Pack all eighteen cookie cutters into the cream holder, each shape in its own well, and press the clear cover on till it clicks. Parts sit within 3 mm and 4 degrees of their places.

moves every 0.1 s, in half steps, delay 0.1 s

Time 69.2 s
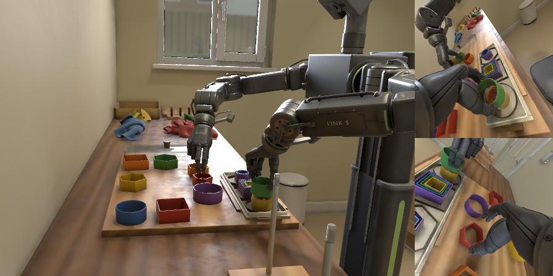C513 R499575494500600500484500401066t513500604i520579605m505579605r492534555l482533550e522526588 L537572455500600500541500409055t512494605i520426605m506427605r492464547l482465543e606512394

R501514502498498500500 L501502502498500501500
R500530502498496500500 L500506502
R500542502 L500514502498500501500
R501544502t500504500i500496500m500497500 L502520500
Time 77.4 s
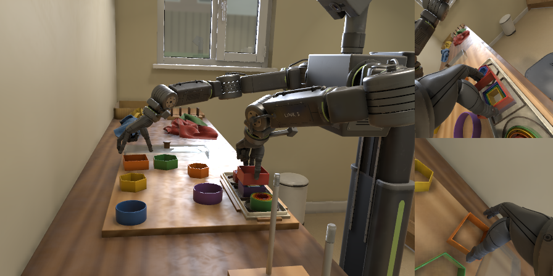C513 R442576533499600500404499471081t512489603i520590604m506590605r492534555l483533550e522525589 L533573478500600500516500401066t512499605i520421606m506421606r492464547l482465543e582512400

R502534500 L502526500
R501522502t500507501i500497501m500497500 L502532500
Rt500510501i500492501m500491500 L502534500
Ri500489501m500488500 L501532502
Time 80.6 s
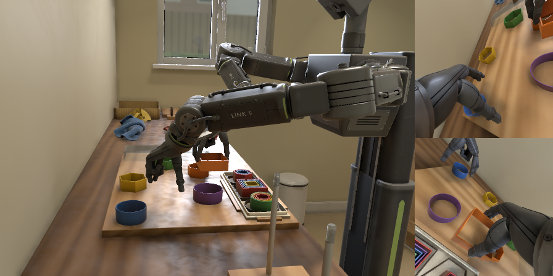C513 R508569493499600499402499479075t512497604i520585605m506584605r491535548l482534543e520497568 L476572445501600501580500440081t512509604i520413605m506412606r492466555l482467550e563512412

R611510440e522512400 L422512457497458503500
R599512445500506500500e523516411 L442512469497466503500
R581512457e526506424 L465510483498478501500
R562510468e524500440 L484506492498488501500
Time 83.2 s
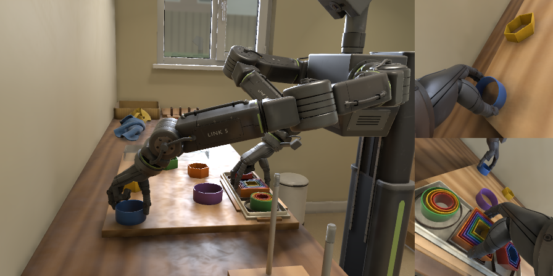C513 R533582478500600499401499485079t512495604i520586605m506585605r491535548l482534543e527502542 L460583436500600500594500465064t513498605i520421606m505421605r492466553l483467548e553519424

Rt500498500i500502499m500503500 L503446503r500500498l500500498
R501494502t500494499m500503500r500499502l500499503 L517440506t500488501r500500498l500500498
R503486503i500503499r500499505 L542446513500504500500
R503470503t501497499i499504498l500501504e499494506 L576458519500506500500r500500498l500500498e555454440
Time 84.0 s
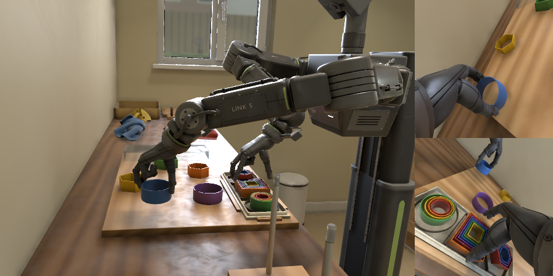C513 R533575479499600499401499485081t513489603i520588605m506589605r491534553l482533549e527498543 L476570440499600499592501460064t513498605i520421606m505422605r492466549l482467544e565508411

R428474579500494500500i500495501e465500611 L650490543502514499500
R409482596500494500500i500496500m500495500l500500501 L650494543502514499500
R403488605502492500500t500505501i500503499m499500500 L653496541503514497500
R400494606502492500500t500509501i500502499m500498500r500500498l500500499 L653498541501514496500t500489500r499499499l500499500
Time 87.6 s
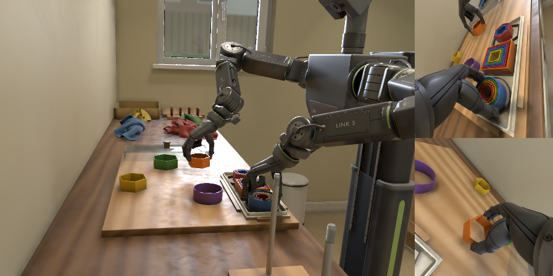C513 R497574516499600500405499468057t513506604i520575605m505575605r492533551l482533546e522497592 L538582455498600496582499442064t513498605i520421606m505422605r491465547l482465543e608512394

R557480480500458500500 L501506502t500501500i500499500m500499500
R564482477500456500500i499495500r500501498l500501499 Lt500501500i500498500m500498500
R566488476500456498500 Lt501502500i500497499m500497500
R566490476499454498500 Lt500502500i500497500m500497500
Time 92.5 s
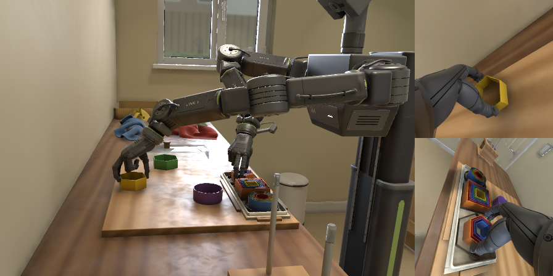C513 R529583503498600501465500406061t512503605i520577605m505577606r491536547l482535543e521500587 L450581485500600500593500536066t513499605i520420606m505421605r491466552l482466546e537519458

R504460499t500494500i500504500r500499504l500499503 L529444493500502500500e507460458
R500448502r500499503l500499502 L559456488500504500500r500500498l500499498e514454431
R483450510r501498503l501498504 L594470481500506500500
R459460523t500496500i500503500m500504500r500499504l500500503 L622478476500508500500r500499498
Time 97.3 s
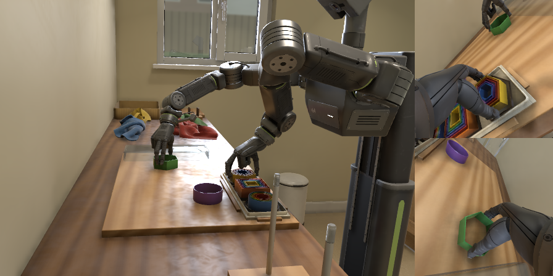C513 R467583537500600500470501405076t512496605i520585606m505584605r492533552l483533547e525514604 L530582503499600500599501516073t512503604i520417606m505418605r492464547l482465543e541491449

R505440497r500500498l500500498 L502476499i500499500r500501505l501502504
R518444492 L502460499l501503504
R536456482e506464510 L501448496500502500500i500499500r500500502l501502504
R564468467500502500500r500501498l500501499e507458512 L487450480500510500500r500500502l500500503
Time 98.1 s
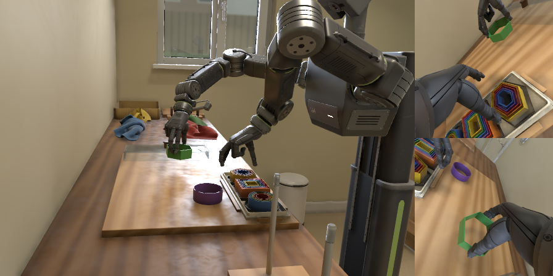C513 R481571529499600500469500405076t512496605i520585606m505584605r492534548l482534544e527502608 L524572496499600500600501505081t512510603i520412605m505411605r492466554l482467549e548482440

R627490432500502498500t501511502i499494502r500501499l500501499e499456479 L416498385500542500500e588560358
R627494432499502498500 L419506388500544500500e581562387
R627496433499502498500 L428512401500542500500e567554416
R628500436 L442514421500538502500e547542446
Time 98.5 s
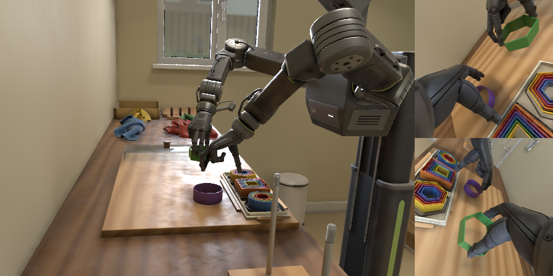C513 R501569518499600501468500405077t513496605i520585606m505584605r492535547l482535543e527493605 L511572478501600500598499481081t512510603i520411604m505411605r492466555l482467550e562489418

R626504435498502500500r499501500 L457514443499532504500e529536466
R619508440498504500500 L474508466e515524481
R605510446 L488504482500510502500e506516491
R583510457
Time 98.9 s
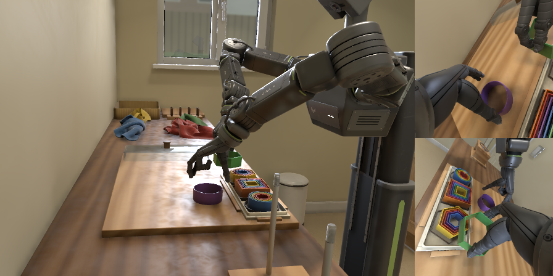C513 R520570508499600501466501406077t513496605i520585606m505584605r491535547l482535543e525493598 L504574469500600500594500466081t512510603i520411604m505411605r492466555l482467550e568495410

R562512468498502500500
R538508481
hold
hold
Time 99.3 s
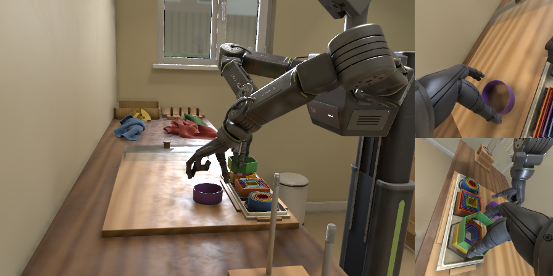C513 R529572503499600500465500406077t513496605i520585606m505584605r491536547l482535543e522498593 L503575469500600500594500465081t512510603i520411604m505411605r492466555l482467550e569495410

hold
hold
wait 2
R503500503t500511501m501496501r500501499 L503500503
R503500505 L503500505
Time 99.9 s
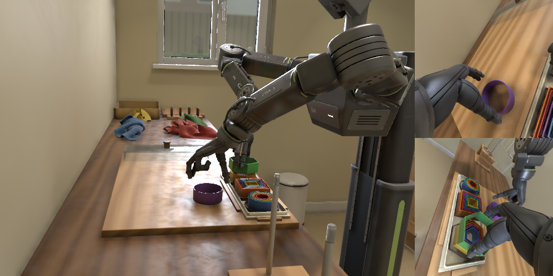C513 R530572502500600500465500406077t513496605i520585606m505584605r491536547l482535543e522498592 L503575469500600500594500465081t512510603i520411604m505411605r492466555l482467550e569496410

hold
hold
hold
hold
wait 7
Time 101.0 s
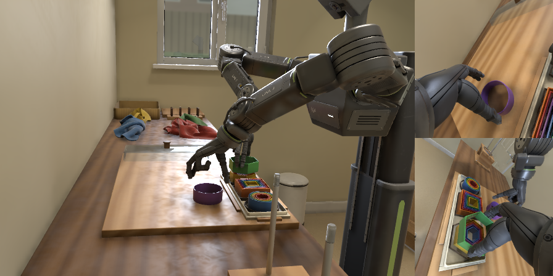C513 R530572503500600500465500406076t513496605i520586606m505585606r491536547l482535543e522499592 L503575469500600500594500465081t512510603i520411604m505411605r492466555l482467550e568496410

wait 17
Rt500510502i500493502m499496501
hold
hold
hold
hold
hold
hold
R500502500500502500500 L501514502500502500500e496518499
R500508500498504500500 L500530502e495538497
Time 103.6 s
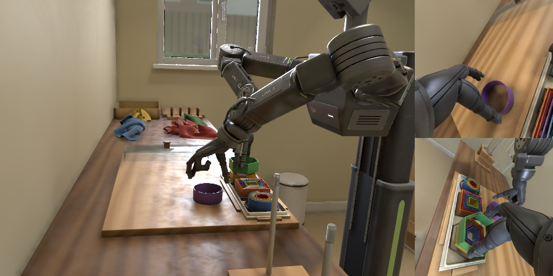C513 R530572503500600500465500406076t512495605i520585606m505584607r491536547l482535543e522499592 L503575469500600500594500465081t512510603i520411604m505411605r492466555l482467550e568496410

R500514500 L500542502e495552495
R500518500 L500544500e498556493
R502524500 L502534500
R501530502 L502522500t500493501i500505501m500503500
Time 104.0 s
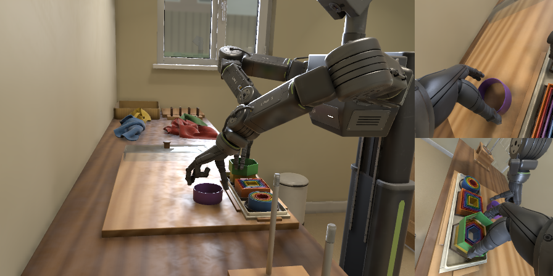C513 R529574503500600499464499407076t512495605i520585606m505584607r491536547l482535543e522501593 L503580469500600500593500464081t512510603i520411604m505411605r492466555l482467550e568502409

R501534502 Lt500491501i500507501m500508500
R501534502 Lt500492501i500507501m500511500
R501526502 Lt500498500m500505500
R504520501t501508501i499496501m500498500 Lt500496501i500501500m499500500
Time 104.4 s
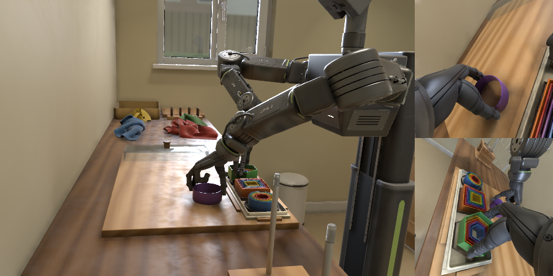C513 R529579503500600499464499407076t512495605i520585606m505584607r491536547l482535543e521505592 L503583469500600500593500464075t512504604i520416605m505417605r492466555l482467550e568505409

R502512500t500503501i500499501m500499500 Lt500490501i500503500m500501500l500500499
R502510500t500499500i500501500m500501500 Lt501485501i499505501m500504500r500500498l501500498
Rt500499500m500502500 Lt501485501i499507501m500506500
Rt500499500i500501500 Lt501486501i499509501m500508500r500500498l501500498
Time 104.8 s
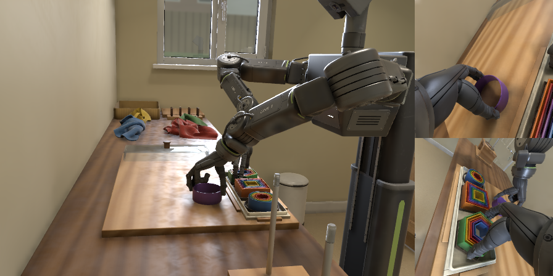C513 R529582503500600499464499407079t512494605i520585605m505585606r491536547l482535543e521508592 L503583469500600500593500464074t512502604i520416605m505416605r492466554l482467549e568505409

Rt500499500 L501490502t500487501m500509500r500500498l501500498
R501498502 L501478502i500509502r500500498
R501490502 L501458502t500486501i500508502r500500498l500500498
R501478502 L506442500
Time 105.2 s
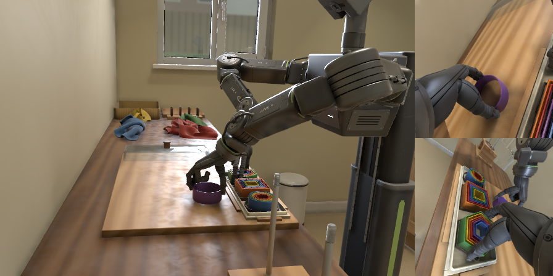C513 R529582503500600499464499407081t512492604i520587605m505586607r491536547l482535543e521508592 L503582469500600500593500464073t512502604i520417605m505417605r492466552l483467547e568505409

R504460501 L522442493500504500500m500507500r500500498l500500498
R501448504t500498500i500501500m500502500r500499503l500500502 L545450485500510500500
R487450517500504500500t500498499i500502499m500503499l500499503 L573464473500516500500e575500457
R468458535500508500500t500502500i500498500m501500499r500498508l501498507 L596472465500518498500r500499498l500499499e600512447
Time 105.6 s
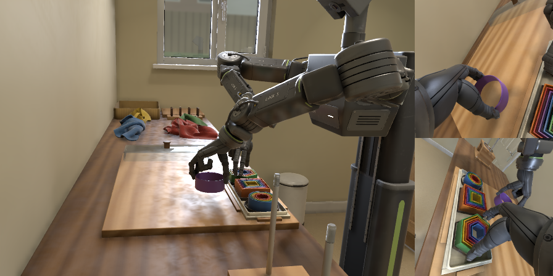C513 R529577503500600499464499407081t512492604i520586605m505586607r491536547l482535543e521504593 L506574468500600500593500463073t512503604i520417605m505417605r492466550l483467545e572501406

R444466556500514498500t500508501i500492500m501494499 L612482459500520498500e622528445
R427472574500516500500t500513501i500487501m500490500e532460570 L616488458500522498500e630536451
R416476586500518500500t500513501i500488500m500489500l500500501 L611496461500522500500
R410478592500520500500t500511500i500489500m500489500 L600502464500522500500
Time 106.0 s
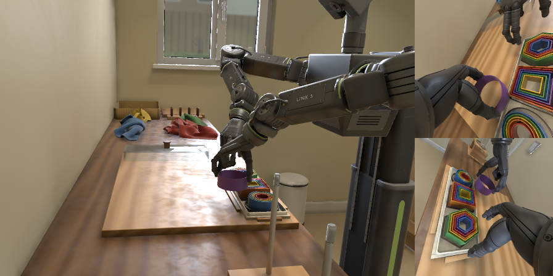C513 R522571510500600499458500409069t512499605i520579606m505582606r491534555l482533550e525498601 L521570462500600500588500453073t512503604i520417605m505417605r492465548l482466544e590504398

R408482594502520500500t500511500i500490500m500489500 L580508471500520500500r499499499l500499499
R408484594502520500500t500505500i500496500m500489500 L559510480500518498500
R408488594502520500500t500504500i500495500m500495500e536504561 L536508489
R406490593500520500500t500503500m500496500 L520506495
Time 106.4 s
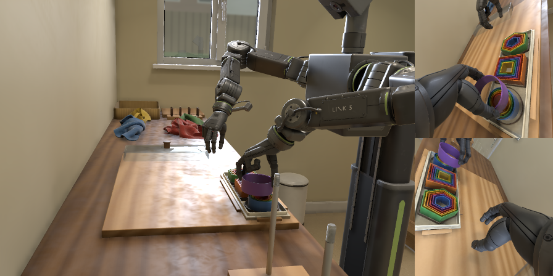C513 R507568524500600499449500414043t512511605i520566606m505568606r491534555l482533550e531494612 L535571456499600500583501444073t512503604i520417605m505417605r491464547l482466543e608509394

R407494596500522500500t500500499i500499500
R407496596500522500500t500505499i500497499m500495499r500500499l500500499e528524544
R408498594502520500500t500501500i500500499m500499500r500500501l501500500e522530537
R408500594502520500500t500501500e517528529
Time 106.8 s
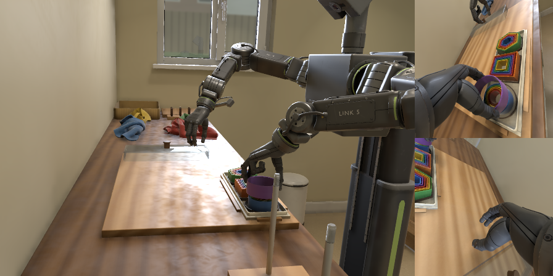C513 R492567539501600499439500420038t513514604i520564605m505564605r491534555l482533550e536496621 L537572456500600500581500441073t512503604i520417605m505417605r491464547l482465543e610510394

R407502596502520500500i500501500m500501500r500500501l500500501e510520517 L502498500
R410504594501520502500
R415506588501520502500
R424506578500520502500
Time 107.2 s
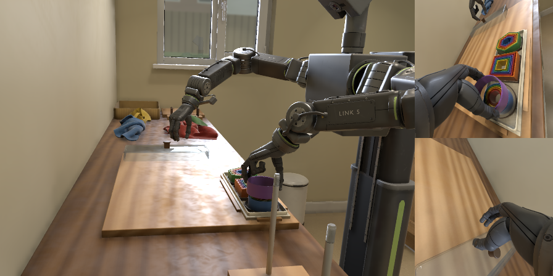C513 R477568554501600500431501427036t512515604i520564605m505564605r491534556l482533550e538500625 L537572456500600500581500441073t512503604i520417605m505417605r491464547l482465543e610510394

R440508563500518502500
R455508546500516502500
R474506528
R488502515502506500500 Li498507501m501507501
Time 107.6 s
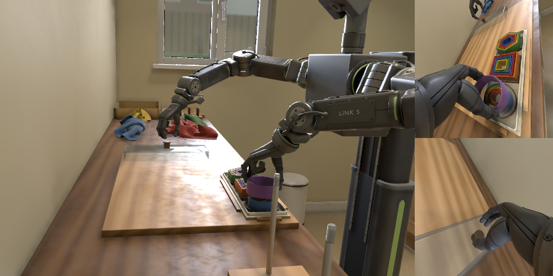C513 R466569565501600499424500435036t512515604i520564605m505564605r491534556l482533550e538503625 L537572456500600500581500441073t512503604i520417605m505417605r491464547l482465543e611510394

hold
hold
R502500500
hold
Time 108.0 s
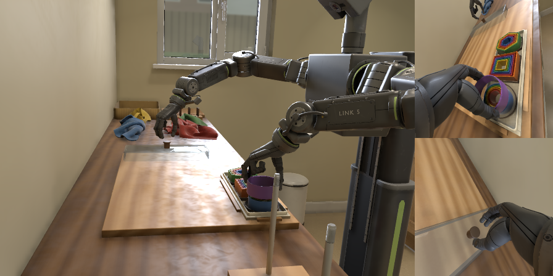C513 R464570567500600500423500437036t512515604i520564605m505564605r491534556l482533550e538503625 L537572456500600500581500442073t512503604i520417605m506417606r491464547l482465543e611510394

hold
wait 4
R502516499 L502502499497500503500t501475500i499513501m500513499l500500501
R503532497500498502500 L502506499t502460496i499520501m500520498r500500501
R503542497 L502514499497500503500t503455493i499523500m500522497
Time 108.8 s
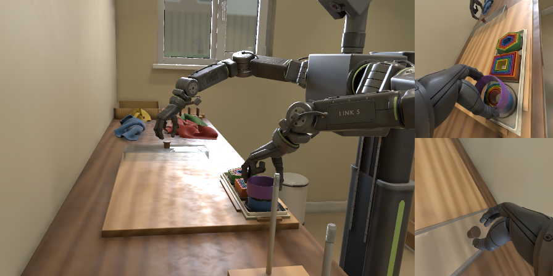C513 R464571566500600500423501437036t512515604i520564605m505564605r491534556l482533550e538503625 L537572456499600500581500441072t512502604i520418605m505418605r491464547l482465543e611510394

R503538497t500503500i500498500m500497500e490508489 L502520500i498522501m500521498r500499500
R502530499t500508500i500493500m500492500e494504492 L502528500t503457494i498521501l500500499
R502520500t500512500i500489500m500489500 L502532500t502458494
Rt500503499i500499500m500498499 L504534501
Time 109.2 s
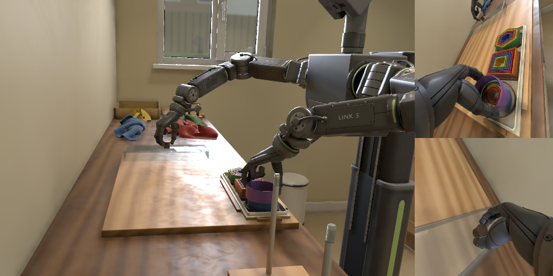C513 R464577566500600500423500436027t513519604i520560605m505559605r491534556l482533550e537505624 L537576455499600499581500442071t512501605i520418605m505418605r491463548l481465543e610511394

Rt501515496i499493499m500493497r500500498l501500498 L504534501t502457493i498523501m500523498r500500499
Rt500498500i500497500m500497500r500500499l501500500 L504526501
Rt500496501m500499501 L502520500t502467497i498518501m500517499e493508502
Rt501506498i500498499m500498499l500501500 L502512500t500489501i499506501m500506500e498508501
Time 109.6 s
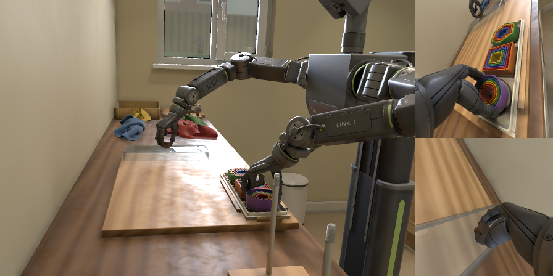C513 R464578566500600500423500436018t513524604i520555605m505554605r491534555l482533550e537505624 L537581455499600499581500441071t512501604i520418605m505417605r491463547l481465542e608511394

Rt502523492i498491497m499491496r500500498l500500498 L502508500t500501500i500499500m500499500r500500501
Rt504535483i497485494m499485492 L502504500t500501500
Ri498484493m499484492r500500498l501500498 Lt500501500i500498500m500498500
Rt504532484i498481493m500482492r500500498l501500498 Lt500501500i500498500m500498500
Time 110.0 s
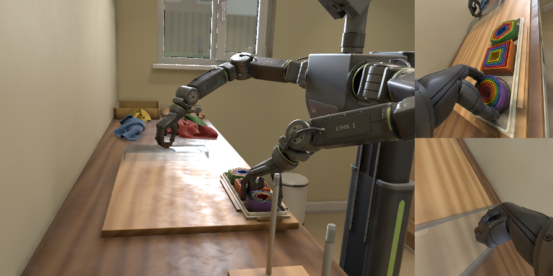C513 R464578566500600500423500436014t513527603i519554605m505554604r491534553l482533548e537506624 L537582455499600499581500441076t512504604i520416605m505416605r491464548l481465542e608512394

Ri498482493r500500498 L502498500t501505499i500495499m500495500r500500501l500500501
R502490499t503530485i496483494m499483492r500500498l500500498 L502490500t501506499r500502503l500501503
R502482499t501528487i496486495m496486493r500500498l500500498 L502478500r500501502l501501505
R502466499t501524490i496489496m496488494r500500498 L502460500r500502505l501500503
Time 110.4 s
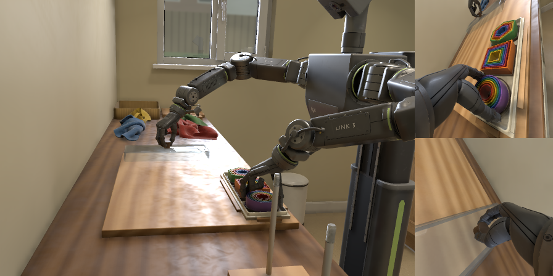C513 R464578566499600500423500436014t513526604i521553605m507554605r492534551l482533546e537505624 L537582455499600499581500441081t513509603i520411604m505411605r491465550l481466544e608512394

R505454497t502520492i498490496m499489495r500500498l500500498 L500448498r500500503l501500502
R517452482500490500500t502518494m500490496r500501498l500501498 L489448487l500500501
R534460463500478500500t502517494i499490497 L470452472r500500502l500500501
R553468437500466500500r500501499 L449458450l500500501
